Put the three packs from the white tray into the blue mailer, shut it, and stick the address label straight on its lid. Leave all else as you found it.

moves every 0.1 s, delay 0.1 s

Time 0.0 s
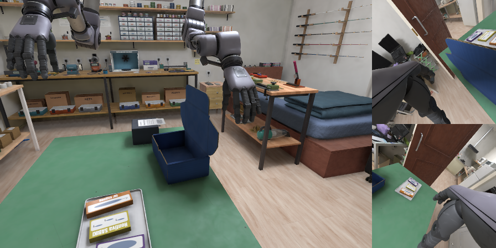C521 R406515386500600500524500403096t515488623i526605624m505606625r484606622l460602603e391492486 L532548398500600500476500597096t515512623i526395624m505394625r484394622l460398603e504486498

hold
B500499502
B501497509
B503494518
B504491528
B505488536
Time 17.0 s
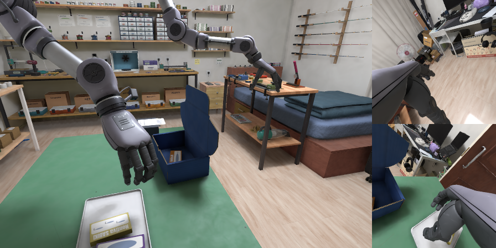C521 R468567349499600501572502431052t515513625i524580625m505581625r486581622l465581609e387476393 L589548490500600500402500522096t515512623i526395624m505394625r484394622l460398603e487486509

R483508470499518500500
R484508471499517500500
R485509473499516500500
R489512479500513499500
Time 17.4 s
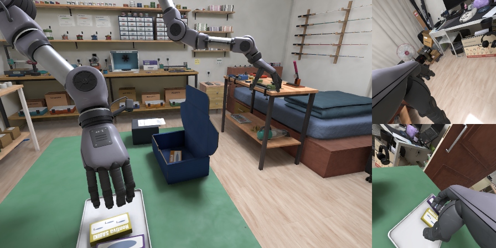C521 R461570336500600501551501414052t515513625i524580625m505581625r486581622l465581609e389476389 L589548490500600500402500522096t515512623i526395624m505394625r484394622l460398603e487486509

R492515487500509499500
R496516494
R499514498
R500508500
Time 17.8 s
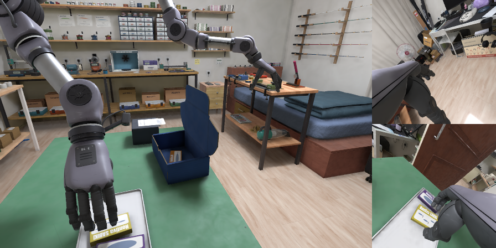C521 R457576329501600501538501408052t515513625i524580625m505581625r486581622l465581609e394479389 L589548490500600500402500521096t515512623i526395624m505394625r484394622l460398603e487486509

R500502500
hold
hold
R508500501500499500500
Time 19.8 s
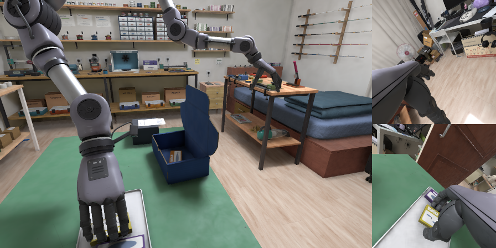C521 R462582329501600501541500409052t515513625i524580625m505581625r486581622l465581609e402484392 L589548490500600500402500522096t515512623i526395624m505394625r484394622l460398603e487486509

hold
R500501500
hold
hold
Rt500502500i500498500m500498500r500498500l500498500
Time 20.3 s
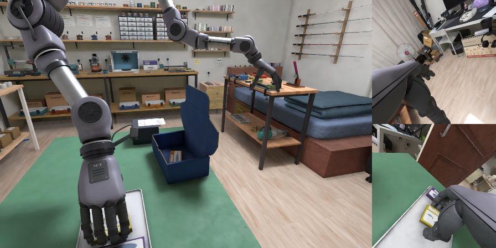C521 R462584329501600501541500409052t515513625i524580625m505581625r486581622l465581609e403485392 L589548490500600500402500522096t515512623i526395624m505394625r484394622l460398603e487486509

Rt500505500i500495500m500495500r500495500l501495500
Rl501495500
Rt500505500i500495500m500495500r500495500l501495500
Rt500499500i500496500m500499500r500495500l501495500
Rt500504499i500499500r500498500
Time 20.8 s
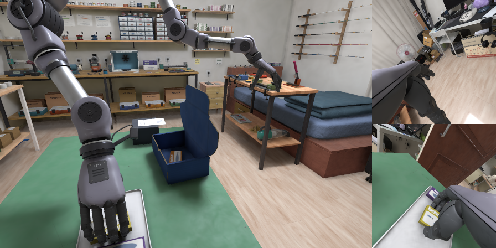C521 R461584329501600501541500409045t515516625i523576625m505576626r487576622l466575609e403485392 L589548490500600500402500522096t515512623i526395624m505394625r484394622l460398603e487486509

Rt500509499i500498500m500499500
Rt500514498i500497500m500498499r500499500
Rm500497499
Rt500512498i500493499m500495499l500498500
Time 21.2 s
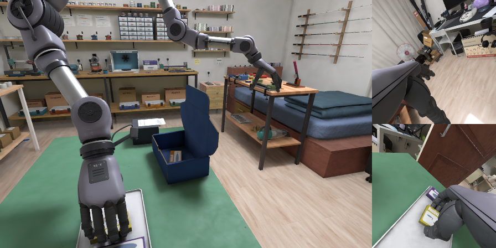C521 R462584329501600501541500409043t515518624i523576626m505576625r487576622l467572609e403485392 L589548490500600500402500522096t515512623i526395624m505394625r484394622l460398603e487486509

hold
Rr500497499
hold
R500499500
R500493500
R500486501
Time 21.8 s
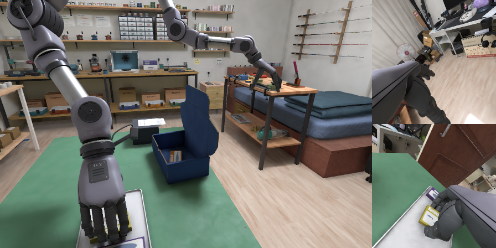C521 R462583329501600501540500409043t515518624i523575625m505575625r487575622l467570609e403485392 L589548490500600500402500522096t515512623i526395624m505394625r484394622l460398603e487486509

R501480504500497500500
R504477509500494500500
R508479517500490501500
R511482525501486501500
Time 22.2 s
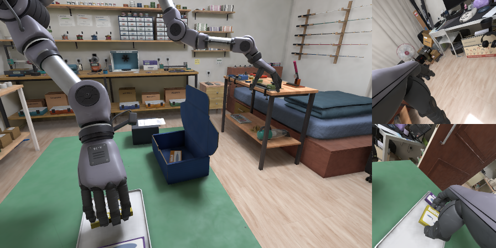C521 R463575332500600500546500411043t515518624i523575625m505575625r487575622l467570609e396480390 L589548490500600500402500522096t515512623i526395624m505394625r484394622l460398603e487486509

R512485531501483500500
R512485534501481500500
R513487536501481500500
R514487537501481499500
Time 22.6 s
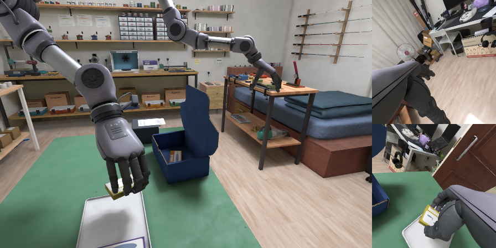C521 R468568346499600501567501426043t515518624i523575625m505575625r487575622l467570609e389477392 L589548490500600500402500522096t515512623i526395624m505394625r484394622l460398603e487486509

R514488539501481499500
R514490539501482499500
R515492540501481499500
R515494539500481500500
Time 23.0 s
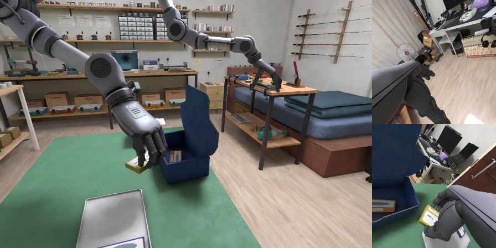C521 R474563363500600502585501447043t515518624i523575625m505575625r487575622l467570609e385477398 L589548490500600500402500522096t515512623i526395624m505394625r484394622l460398603e487486509

R515496539500481500500
R516499538500482500500
R516501538500481500500
R516502537500482500500
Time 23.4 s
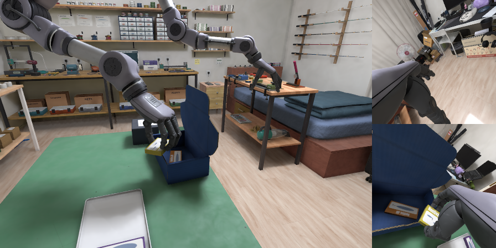C521 R480562380499600501596501473043t515518624i523575625m505575625r487575622l467570609e386481408 L589548490500600500402500521096t515512623i526395624m505394625r484394622l460398603e487486509

R515503534500483499500
R513504530500485499500
R509503521500489500500
R506501514500492500500
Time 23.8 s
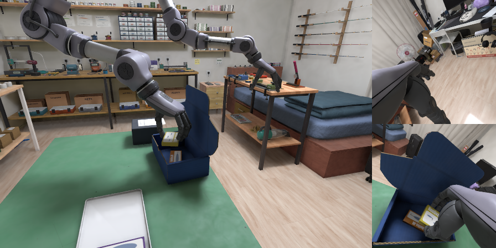C521 R486563394500600500600500496043t515518624i523575625m505575625r487575622l467570609e391486418 L589548490500600500402500521096t515512623i526395624m505394625r484394622l460398603e487486509

R503500507
hold
hold
hold
hold
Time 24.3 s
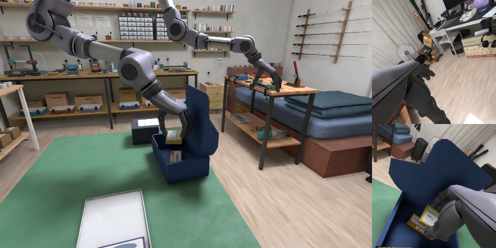C521 R488563396500600500600500501043t515518624i523575625m505575625r487575622l467570609e392487421 L589548490500600500402500522096t515512623i526395624m505394625r484394622l460398603e487486509

R499509500t501512498m500496499r500499500
R499518500
R500525500
R500528500
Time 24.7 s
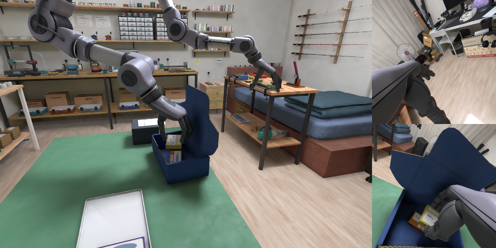C521 R487568396500600500600500501043t515518624i523575625m505575625r487576622l467570609e394488421 L589548490500600500402500521096t515512623i526395624m505394625r484394622l460398603e487486509

R500526500
R500522500
R500516500
R500509500
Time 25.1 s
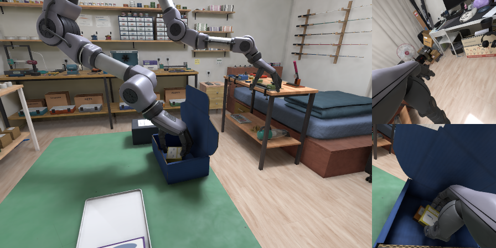C521 R487579396500600500600500501043t515518624i523575625m505575625r487576622l467570609e399490422 L589548490500600500402500521096t515512623i526395624m505394625r484394622l460398603e487486509

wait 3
Rt501509499i500496499m500497499
R500499500t500503500i500499500m500499500r500499500
Rt500499500i500501500m500501500r500501500
Rl500501500
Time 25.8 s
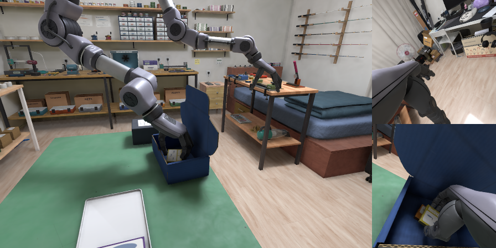C521 R487581396500600500600500501043t516517624i523575625m505576625r487576622l467570609e400490422 L589548490500600500402500522096t515512623i526395624m505394625r484394622l460398603e487486509

Ri500501500m500501500r500502500l500502500
Rt500499500i500501500m500501500
Rt500497500i500503500m500503500r500503500l499504500
Rr500503500
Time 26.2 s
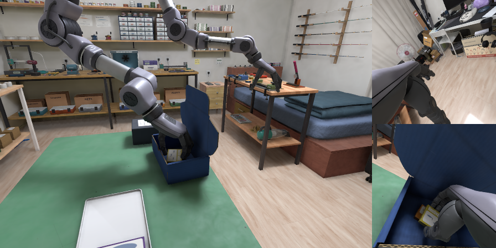C521 R487580396500600500600500501046t515516624i523577625m505577625r487577622l467572609e400490422 L589548490500600500402500522096t515512623i526395624m505394625r484394622l460398603e487486509

Rl499504500
Rl499506500
Rt500501500
Rl499504500
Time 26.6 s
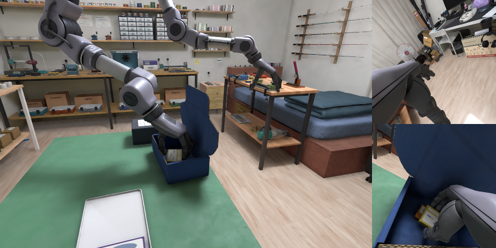C521 R487580396500600500600500501051t515513624i523579625m505580626r486580622l466577609e400490422 L589548490500600500402500522096t515512623i526395624m505394625r484394622l460398603e487486509

hold
hold
hold
R500489500t500499500i500501500
R500478499
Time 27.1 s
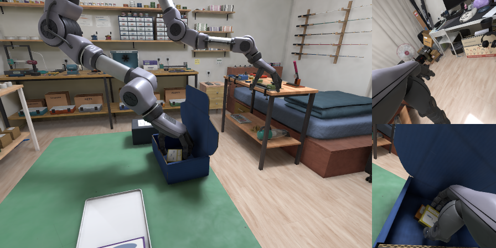C521 R487580396500600500600500501051t515514624i523579625m505580626r486580622l465581609e400490422 L589548490500600500402500522096t515512623i526395624m505394625r484394622l460398603e487486509

R499470497500501500500
R498467493500503501500
R496473483501507501500
R495484472501512501500
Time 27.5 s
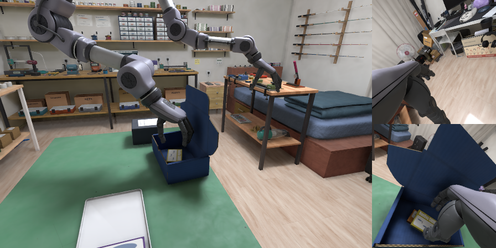C521 R487569395500600500600500499052t515513624i524580625m505580626r486580622l465581609e394488420 L589548490500600500402500522096t515512623i526395624m505394625r484394622l460398603e487486509

R493492463500516501500
R493497460500518501500
R492500458501519501500
R492501456501520501500
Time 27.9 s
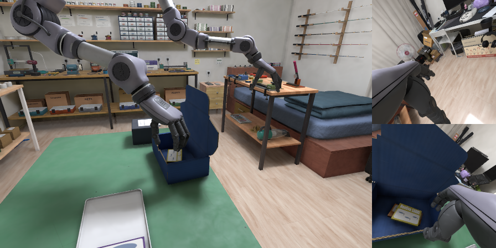C521 R484564378498600502597502474052t515513624i524580625m505580626r486580622l465581609e391485410 L589548490500600500402500522096t515512623i526395624m505394625r484394622l460398603e487486509

R492502457500519501500
R492503459500519500500
R491505458500519500500
R491506459500519501500
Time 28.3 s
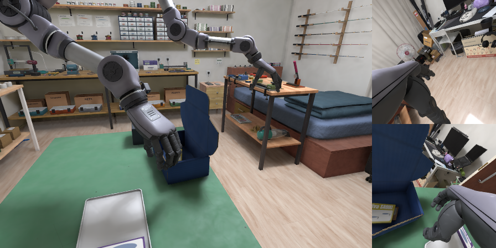C521 R481565362498600504587503450052t515513624i524580625m505580626r486580622l465581609e391482399 L589548490500600500402500522096t515512623i526395624m505394625r484394622l460398603e487486509

R490506459499519501500
R489506458499519501500
R488507460499519501500
R489507460498520501500
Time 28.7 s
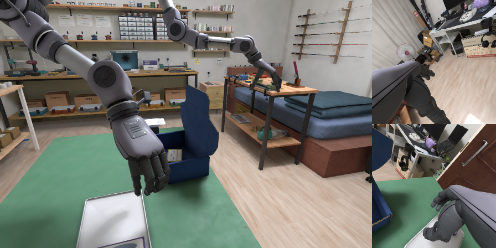C521 R476567342498600504567504426052t515513624i524580625m505580626r486580622l465581609e395480391 L589548490500600500402500522096t515512623i526395624m505394625r484394622l460398603e487486509

R488506461498520500500
R487506462498519500500
R487506463498518500500
R489506468498517499500
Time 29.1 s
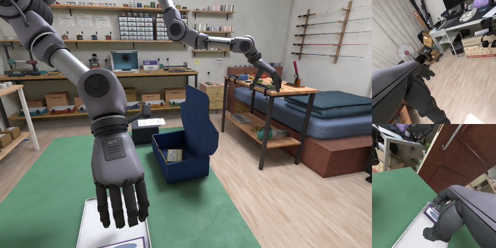C521 R471570325499600502543503410052t515513624i524580625m505580626r486580622l465581609e401480386 L589548490500600500402500522096t515512623i526395624m505394625r484394622l460398603e487486509

R491510475498514499500
R493514483498510500500
R497516492499505500500
R499514498
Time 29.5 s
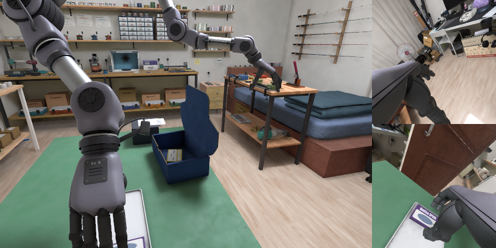C521 R467575315500600500526500403052t515513624i524580625m505580626r486580622l465581609e408482384 L589548490500600500402500521096t515512623i526395624m505394625r484394622l460398603e487486509

R500509499
R500503500
hold
hold
R502504497500499500500
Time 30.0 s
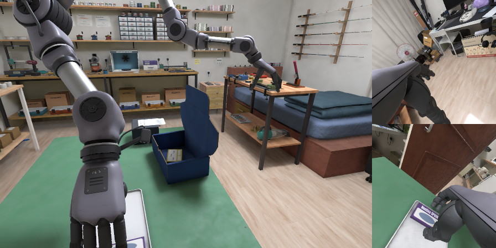C521 R467578314500600500525500403052t515513624i524580625m505580626r486580622l465581609e412484385 L589548490500600500402500522096t515512623i526395624m505394625r484394622l460398603e487486509

R503508494500497500500
R503509495
R500508499
R499505502
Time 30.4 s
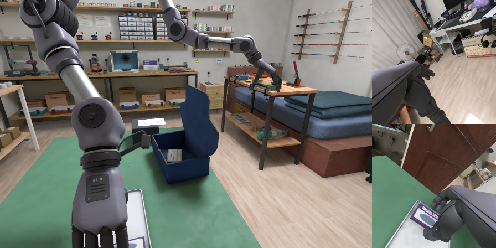C521 R468581313500600500528500404052t515513624i524580625m505580626r486580622l465581609e417485385 L589548490500600500402500521096t515512623i526395624m505394625r484394622l460398603e487486509

R499502504
R498500506
R497500508
R498501508
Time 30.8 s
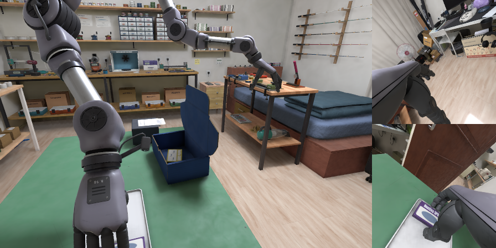C521 R467582314500600500528500404052t515513624i524580625m505580626r486580622l465581609e416485386 L589548490500600500402500522096t515512623i526395624m505394625r484394622l460398603e487486509

R498502507
R499503505
R499505502
R500504501
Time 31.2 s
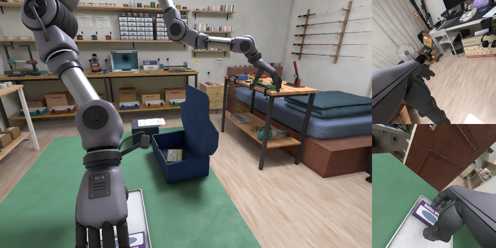C521 R467583317500600500528500404052t515513624i524580625m505580626r486580622l465581609e415486388 L589548490500600500402500522096t515512623i526395624m505394625r484394622l460398603e487486509

hold
hold
hold
Rt500504500i500497500m500496500r500496500l501497500
Rt500505500i500495500m500495500r500495500l501495500
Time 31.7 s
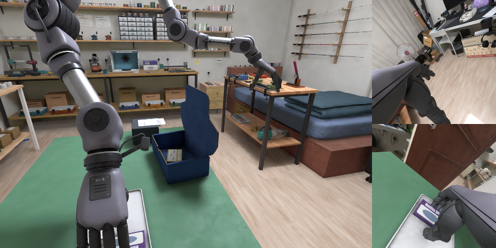C521 R467584318500600500528500404052t515513624i524580625m505580626r486580622l465581609e415486388 L589548490500600500402500522096t515512623i526395624m505394625r484394622l460398603e487486509

Rt500505500m500495500r500495500l501495500
Rt500504500i500495500m500495500r500495500l501495500
Rt500504500i500495500m500495500r500495500l501495500
Rt500499500i500495500m500499500r500495500l501495500
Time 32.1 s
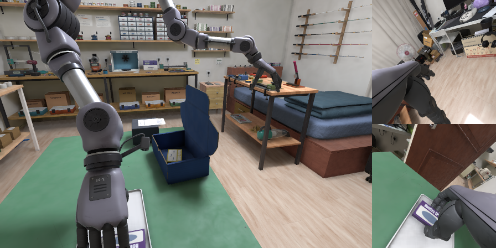C521 R467584318500600500528500404042t515518624i523575625m505574626r487574622l466575609e415486388 L589548490500600500402500522096t515512623i526395624m505394625r484394622l460398603e487486509

Rt500504499i500499499m500499499r500496500l501496500
Rt500509498i500498499m500499499r500499500
Rt501514498i500497499m500497499r500499499
Rr500498499
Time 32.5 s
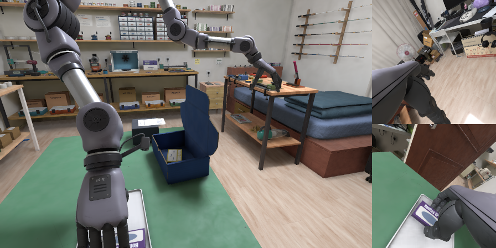C521 R467584317500600500528500404041t515517624i523573625m505573625r487571622l467570609e415486388 L589548490500600500402500522096t515512623i526395624m505394625r484394622l460398603e487486509

Ri500494499m500496499l500499500
Rt500511498r500498500
hold
hold
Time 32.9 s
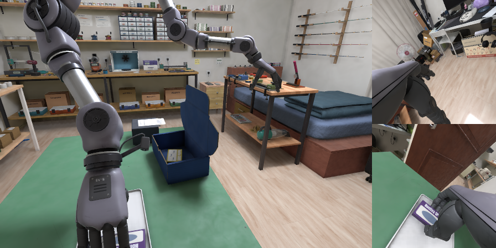C521 R467584317500600500528500404039t516519624i523574625m505573625r487572622l467569609e415486388 L589548490500600500402500522096t515512623i526395624m505394625r484394622l460398603e487486509

R500493499
R500485500
R500480503500497500500
R502478508501494500500
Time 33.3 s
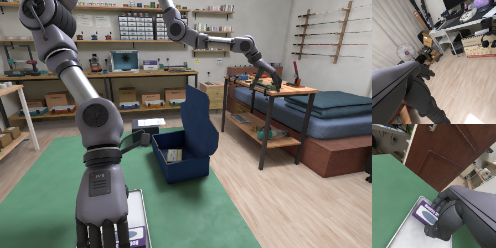C521 R467581317500600500528500404039t515519624i523574625m505573625r487572622l467569609e412485387 L589548490500600500402500522096t515512623i526395624m505394625r484394622l460398603e487486509

R505481516501490500500
R508484523501486500500
R508487529501483500500
R509488531501481500500
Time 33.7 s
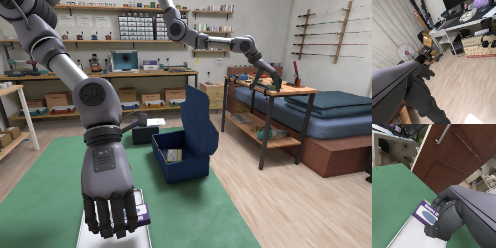C521 R469572324500600501541501409039t515519624i523574625m505573625r487572622l467569609e402481386 L589548490500600500402500522096t515512623i526395624m505394625r484394622l460398603e487486509

R510489533502481500500
R511489535502482499500
R511489536501482499500
R511489537501481500500
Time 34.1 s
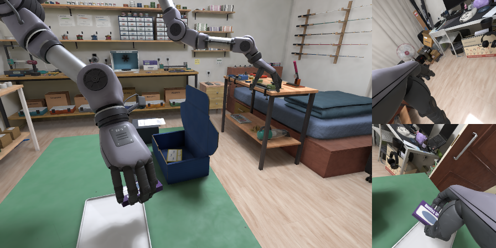C521 R473567338500600503565502424039t515519624i523574625m505573625r487572622l467569609e394478388 L589548490500600500402500522096t515512623i526395624m505394625r484394622l460398603e487486509

R511490538501481500500
R511491538500481500500
R512493538500481499500
R512495538500482500500
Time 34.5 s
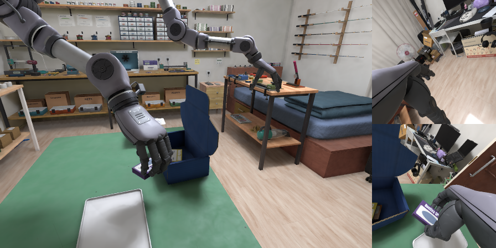C521 R477563353499600503582502442039t515519624i523574625m505573625r487572622l467569609e389478393 L589548490500600500402500522096t515512623i526395624m505394625r484394622l460398603e487486509

R512497539500482500500
R512499539499482500500
R511501539499482500500
R511502540500482499500
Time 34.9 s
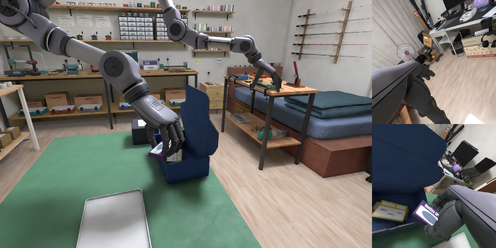C521 R482561370499600501594501467039t515519624i523574625m505573625r487572622l467569609e389482402 L589548490500600500402500521096t515512623i526395624m505394625r484394622l460398603e487486509

R510503537500483499500
R509504533500485499500
R507504525501489500500
R505502518501492500500
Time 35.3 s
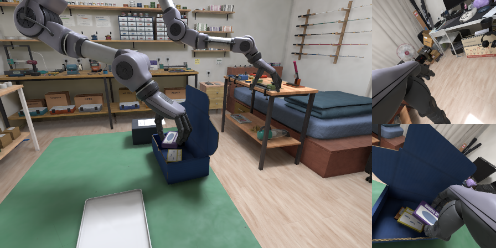C521 R487563388500600499600500494039t515519624i523574625m505573625r487572622l467569609e392486413 L589548490500600500402500521096t515512623i526395624m505394625r484394622l460398603e487486509

R502501508
R500500502
hold
hold
R500508500
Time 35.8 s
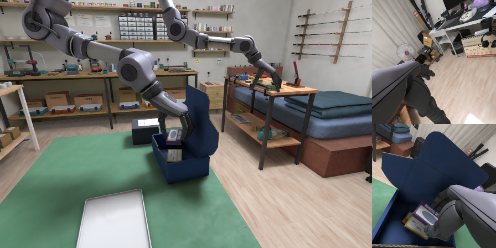C521 R488563392500600500600500501039t515519624i523574625m505573625r487572622l467569609e393487416 L589548490500600500402500522096t515512623i526395624m505394625r484394622l460398603e487486509

R500515500
R500521500
R500524500
R500523501
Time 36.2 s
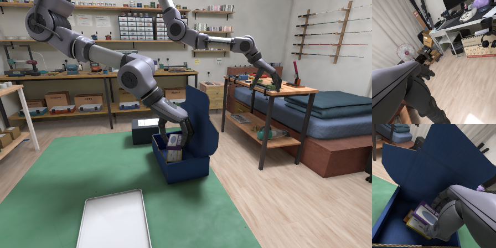C521 R488569392500600500600500501039t515519624i523574625m505573625r487572622l467569609e395488417 L589548490500600500402500521096t515512623i526395624m505394625r484394622l460398603e487486509

R500518501
R500512500
R500508499
hold
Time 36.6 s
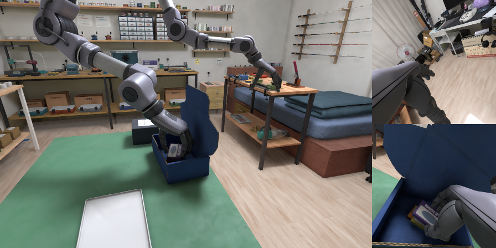C521 R488577393500600500600500501039t515519624i523574625m505573625r487572622l467569609e399490418 L589548490500600500402500521096t515512623i526395624m505394625r484394622l460398603e487486509

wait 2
Rt500508499i500496500m500497500
R499500500t500503500i500499500m500499500r500499500
Rt500499500i500501500m500501500r500501500
R500500500l500501500
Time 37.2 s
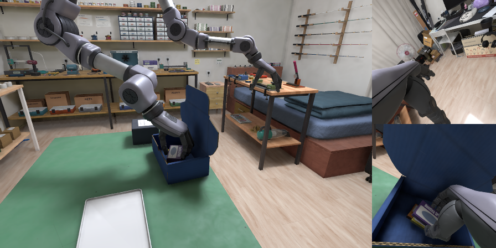C521 R488578392500600500600500501040t515518624i523574625m505573625r487572622l467569609e399490418 L589548490500600500402500522096t515512623i526395624m505394625r484394622l460398603e487486509

Rt500499500i500501500m500501500r500501500l500502500
Ri500501500m500501500r500501500
Rt500498500i500503500m500503500r500503500l499503500
Rt500498500i500502500
Rl499502500
Rm500502500r500504500l499505500
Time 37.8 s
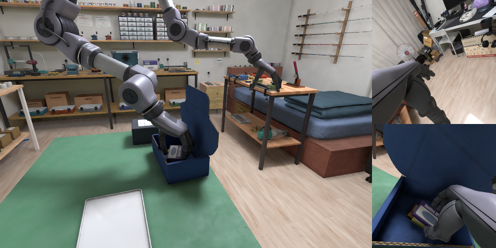C521 R488578392500600500600500501046t515516624i523577625m505576625r487575622l467572609e399490418 L589548490500600500402500522096t515512623i526395624m505394625r484394622l460398603e487486509

Rl499507500
Ri500501500
hold
hold
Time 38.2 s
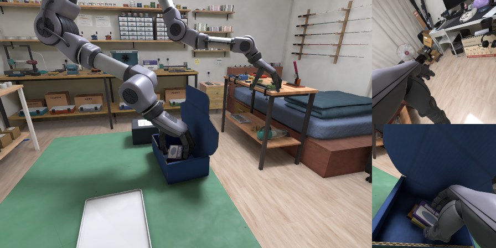C521 R488578392500600500600500501048t515515624i523578625m505578625r486579622l465579609e399490418 L589548490500600500402500522096t515512623i526395624m505394625r484394622l460398603e487486509

R500490500t500504500i500497500m500496500r500496500l501497500
R499480500500499500500t500508500i499493500m500493500r501492500l501493500
R496474500500498500500t500511500i499490500m500490500r501490500l502490500
R493472500501496500500t500504500i500496500m500499500r500495499l501494500
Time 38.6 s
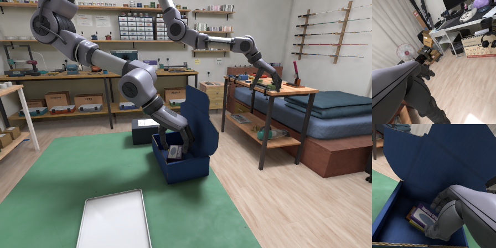C521 R488572392500600500600500502038t515520624i523573625m505573625r487573622l466574609e397489418 L589548490500600500402500522096t515512623i526395624m505394625r484394622l460398603e487486509

R486479501503491500500t500504500i500499500m500499500r500495500l501495500
R480488501505486501500t500499500i500499500m500498500r500498500l500499500
R476495502505484501500t500503500i500496500m500495500r500497500l501497500
R476499502505484501500t500504500m500495500
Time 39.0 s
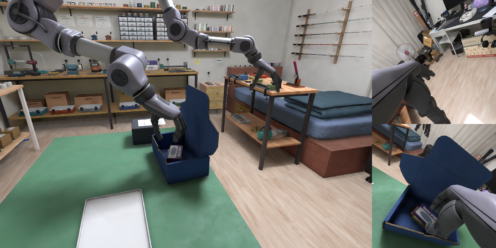C521 R481564393499600505598500518030t515524624i522569625m505570625r487568622l467569609e389484409 L589548490500600500402500522096t515512623i526395624m505394625r484394622l460398603e487486509

R480505502505487501500t500502500i500500501m500499500
R486511501504490500500t500507498i500498499m500498499r500499500
R493518501502495500500t499500500i500499500m500499500
R498522500t500503499i500497499
